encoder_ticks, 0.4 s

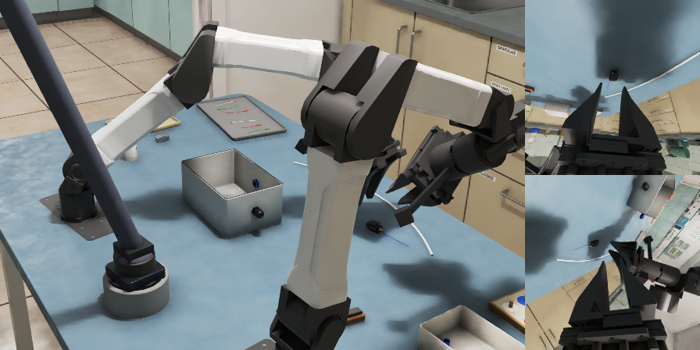R joints -4 8 104 57 36 -21, 372 -195 140, 17 79 -58, -46 59 66, 24. L joints 42 50 47 63 74 -39, 439 -65 61, 7 -42 -90, 99 11 2, 34. Camera -482 -844 694, 59 67 -45, 76 -65 1
2001,2139,3226,2699,2463,1807,24,2524,2619,2582,2761,2894,1602,34

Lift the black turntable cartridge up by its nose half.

2001,2139,3226,2699,2463,1807,24,2544,2681,2546,2751,2929,1600,35
